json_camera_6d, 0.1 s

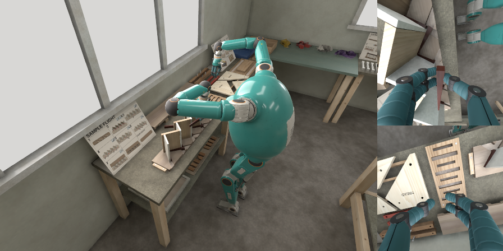R 231 -424 1752, 1 76 65, -67 49 -56, 20, tips 0 -19 145, 12 18 147, -12 18 146. L 74 -51 1412, -11 79 60, 72 48 -50, 7, tips 0 13 145, 12 -12 146, -12 -11 147. Base. Camera 1064, -1 -76 -65
{"right": {"position": [0.231, -0.424, 1.752], "rotation": [0.746, 0.431, -0.507, -0.666, 0.492, -0.561], "gripper": 0.020, "thumb": [0.000, -0.019, 0.145], "index": [0.012, 0.018, 0.147], "middle": [-0.012, 0.018, 0.146]}, "left": {"position": [0.074, -0.051, 1.412], "rotation": [0.686, -0.377, 0.622, 0.718, 0.484, -0.500], "gripper": 0.007, "thumb": [0.000, 0.013, 0.145], "index": [0.012, -0.012, 0.146], "middle": [-0.012, -0.011, 0.147]}, "base": [0.000, 0.000, 0.000]}

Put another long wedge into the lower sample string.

{"right": {"position": [0.231, -0.424, 1.752], "rotation": [0.746, 0.431, -0.507, -0.666, 0.492, -0.561], "gripper": 0.020, "thumb": [0.000, -0.019, 0.145], "index": [0.012, 0.018, 0.147], "middle": [-0.012, 0.018, 0.146]}, "left": {"position": [0.089, -0.027, 1.428], "rotation": [0.763, -0.329, 0.556, 0.635, 0.539, -0.553], "gripper": 0.000, "thumb": [0.000, -0.011, 0.132], "index": [0.012, 0.007, 0.138], "middle": [-0.012, 0.008, 0.137]}, "base": [0.000, 0.000, 0.000]}
